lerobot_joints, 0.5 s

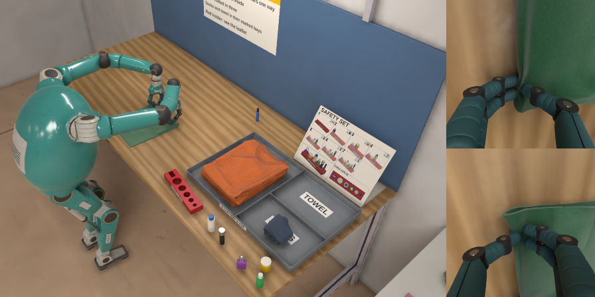R joints 99 38 -74 70 -88 88 53, 558 -81 18, -12 2 -99, -99 0 12, 2, tips 0 -8 142, 12 10 144, -12 11 144. L joints 99 40 -76 71 -88 88 -129, 560 103 17, -12 1 -99, -99 0 12, 3, tips 0 8 142, 12 -11 144, -12 -12 145. Torso joints 428. Base. Camera -298 -1716 1488, 44 59 -68, 80 -60 -1
{"right_j1.pos": 98.7, "right_j2.pos": 37.9, "right_j3.pos": -74.3, "right_j4.pos": 69.8, "right_j5.pos": -87.7, "right_j6.pos": 88.1, "right_j7.pos": 52.8, "right_grip.pos": 2, "right_thumb_x.pos": 0.0, "right_thumb_y.pos": -8.4, "right_thumb_z.pos": 141.8, "right_index_x.pos": 11.5, "right_index_y.pos": 10.5, "right_index_z.pos": 144.2, "right_middle_x.pos": -11.5, "right_middle_y.pos": 10.9, "right_middle_z.pos": 144.2, "left_j1.pos": 98.8, "left_j2.pos": 40.2, "left_j3.pos": -75.6, "left_j4.pos": 70.8, "left_j5.pos": -87.5, "left_j6.pos": 88.1, "left_j7.pos": -128.6, "left_grip.pos": 2, "left_thumb_x.pos": 0.0, "left_thumb_y.pos": 8.5, "left_thumb_z.pos": 141.7, "left_index_x.pos": 11.5, "left_index_y.pos": -10.7, "left_index_z.pos": 144.3, "left_middle_x.pos": -11.5, "left_middle_y.pos": -11.8, "left_middle_z.pos": 144.9, "t1.pos": 428.4, "forward.pos": 0.0, "left.pos": 0.0, "turn_left.pos": 0.0}

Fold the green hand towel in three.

{"right_j1.pos": 98.4, "right_j2.pos": 38.3, "right_j3.pos": -74.3, "right_j4.pos": 71.0, "right_j5.pos": -87.8, "right_j6.pos": 87.9, "right_j7.pos": 53.5, "right_grip.pos": 0, "right_thumb_x.pos": 0.0, "right_thumb_y.pos": 3.4, "right_thumb_z.pos": 137.4, "right_index_x.pos": 11.5, "right_index_y.pos": -0.8, "right_index_z.pos": 140.7, "right_middle_x.pos": -11.5, "right_middle_y.pos": 0.1, "right_middle_z.pos": 140.6, "left_j1.pos": 98.5, "left_j2.pos": 40.6, "left_j3.pos": -75.7, "left_j4.pos": 72.0, "left_j5.pos": -87.6, "left_j6.pos": 88.0, "left_j7.pos": -127.9, "left_grip.pos": 0, "left_thumb_x.pos": 0.0, "left_thumb_y.pos": -4.2, "left_thumb_z.pos": 137.0, "left_index_x.pos": 11.5, "left_index_y.pos": 0.8, "left_index_z.pos": 140.6, "left_middle_x.pos": -11.5, "left_middle_y.pos": 0.5, "left_middle_z.pos": 141.0, "t1.pos": 428.1, "forward.pos": -0.1, "left.pos": 0.0, "turn_left.pos": 0.0}
